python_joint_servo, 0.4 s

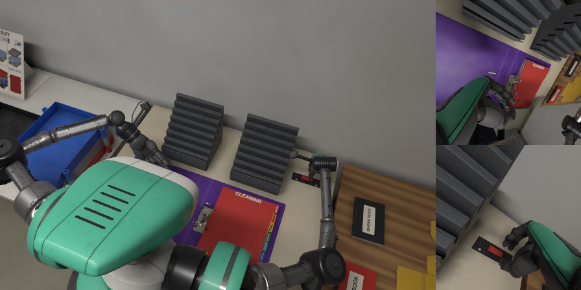R joints 61 48 -43 74 52 -63 18, 660 -358 68, -3 1 -100, 100 -3 -3, 22, tips 15 28 124, 24 65 126, 6 66 125, -10 40 66, -21 39 59. L joints 102 74 -98 113 138 -64 82, 406 120 214, -41 -91 -7, -29 6 95, 7, tips 14 -35 124, 24 -58 126, 6 -58 125, -10 -40 66, -21 -39 60. Torso joints 203. Base. Camera -153 -252 1137, 59 20 -78, 35 -94 2
right.servo_j([1.061, 0.839, -0.752, 1.296, 0.906, -1.099, 0.306])
right.gripper.move(0.022)
right.move_thumb(0.015, 0.028, 0.124)
right.move_index(0.024, 0.065, 0.126)
right.move_middle(0.006, 0.066, 0.125)
right.move_ring(-0.010, 0.040, 0.066)
right.move_little(-0.021, 0.039, 0.059)
left.servo_j([1.789, 1.284, -1.719, 1.970, 2.401, -1.125, 1.429])
left.gripper.move(0.007)
left.move_thumb(0.014, -0.035, 0.124)
left.move_index(0.024, -0.058, 0.126)
left.move_middle(0.006, -0.058, 0.125)
left.move_ring(-0.010, -0.040, 0.066)
left.move_little(-0.021, -0.039, 0.060)
torso.move(0.203)
base.move(0.000, 0.000, 0.000)

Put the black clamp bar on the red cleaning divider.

right.servo_j([1.045, 0.812, -0.760, 1.248, 0.892, -1.025, 0.265])
right.move_thumb(0.015, 0.029, 0.124)
right.move_index(0.023, 0.066, 0.126)
right.move_ring(-0.010, 0.040, 0.065)
left.move_thumb(0.015, -0.036, 0.124)
left.move_little(-0.021, -0.039, 0.059)
